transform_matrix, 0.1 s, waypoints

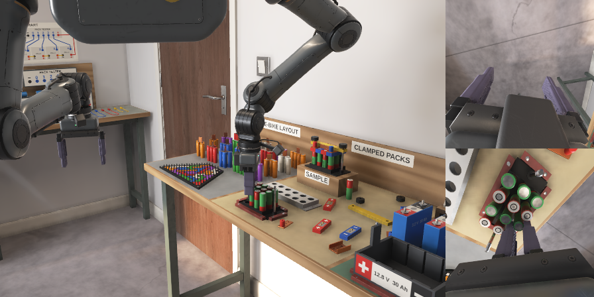R 236 -284 66, 0 0 -100, -93 36 0, 17. L 261 187 184, 0 0 -100, 0 -100 0, 94. Base. Camera -907 2 523, 95 -17 -27, -18 -98 -2
right matrix: -0.357 -0.934 0.003 0.236 -0.934 0.357 0.001 -0.284 -0.001 -0.002 -1.000 0.066; gripper: 0.017
left matrix: 1.000 0.000 0.000 0.261 0.000 -1.000 0.000 0.187 0.000 0.000 -1.000 0.184; gripper: 0.094
base: 0.000 0.000 0.000

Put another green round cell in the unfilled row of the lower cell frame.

right matrix: -0.357 -0.934 0.001 0.235 -0.934 0.357 0.000 -0.284 0.000 -0.001 -1.000 0.066; gripper: 0.023
left matrix: 1.000 0.000 0.000 0.261 0.000 -1.000 0.000 0.187 0.000 0.000 -1.000 0.185
